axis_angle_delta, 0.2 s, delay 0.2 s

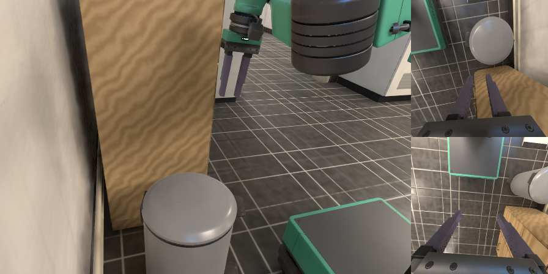R 325 60 724, 0 0 -100, 0 100 0, 80. L 306 413 636, 0 9 -100, 8 99 9, 28. Camera -255 677 865, 81 -30 -51, -31 -95 8

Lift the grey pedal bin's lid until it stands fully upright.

right position: 0.0 0.0 0.0; rotation: 0.48 -0.88 -0.05 0.1
left position: -2.9 1.3 -8.9; rotation: 0.88 -0.11 -0.46 10.2
